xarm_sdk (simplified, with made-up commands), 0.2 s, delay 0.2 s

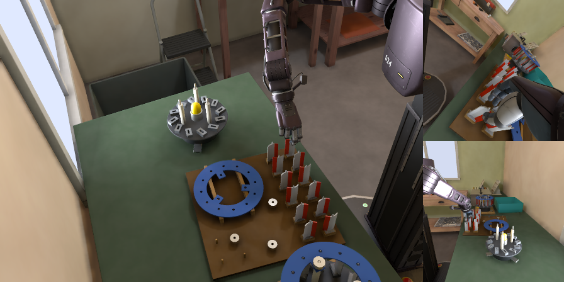R 357 -53 964, 0 0 -100, -6 100 0, 21, tips 13 23 105, 20 57 105, 5 56 105, -8 34 55, -18 33 50. Base. Camera 669 730 1853, -6 -68 -73, -98 18 -9
arm.set_servo_cartesian([357.2, -52.8, 963.6, 179.8, 0.1, -176.7])
arm.set_gripper_position(225)
arm.move_thumb(12.8, 22.6, 104.5)
arm.move_index(19.9, 56.9, 105.0)
arm.move_middle(5.1, 56.1, 105.4)
arm.move_ring(-8.4, 33.7, 55.2)
arm.move_little(-17.8, 32.7, 50.1)
base.move(0.0, 0.0, 0.0)

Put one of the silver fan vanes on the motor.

arm.set_servo_cartesian([357.2, -53.0, 945.4, 179.8, 0.1, -176.7])
arm.set_gripper_position(95)
arm.move_thumb(12.9, 31.7, 102.5)
arm.move_index(19.9, 51.9, 104.1)
arm.move_middle(5.1, 50.0, 103.4)
arm.move_ring(-8.4, 33.7, 53.2)
arm.move_little(-17.8, 32.7, 48.1)
base.move(0.0, 0.1, 0.0)
